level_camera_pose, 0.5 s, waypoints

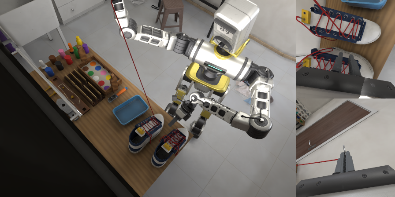R -87 352 553, 18 -9 -98, -31 -95 4, 3. L 179 947 373, -50 79 -36, 52 61 60, 18. Base. Camera 1859, 5 87 49, 100 -5 0
R478588388518491402469405504003 L545737343450579464552561560018 B500500500

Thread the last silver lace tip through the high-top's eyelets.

R478588388518491402469405504000
